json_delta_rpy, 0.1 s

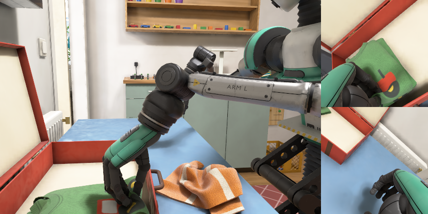R 432 -194 142, -1 0 -100, 100 1 -1, 34, tips 15 22 124, 21 71 125, 4 71 125, -13 71 122, -28 74 109. L 598 235 68, -12 0 -99, -99 0 12, 0, tips 13 -39 123, 22 -54 126, 2 -55 126, -13 -53 122, -29 -55 110. Base. Camera 601 670 304, -13 -98 -17, -99 13 1

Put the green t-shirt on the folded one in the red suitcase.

{"left": {"position": {"x": 0.8, "y": 0.0, "z": 0.4}, "rotation": {"roll": 0.1, "pitch": 0.4, "yaw": 0.0}, "grip": 0.32, "thumb": {"thumb_x": 0.6, "thumb_y": 4.6, "thumb_z": 0.1}, "index": {"index_x": -0.1, "index_y": -3.9, "index_z": -0.9}, "middle": {"middle_x": 0.8, "middle_y": -3.9, "middle_z": -0.7}, "ring": {"ring_x": 0.9, "ring_y": -1.1, "ring_z": -0.4}}}
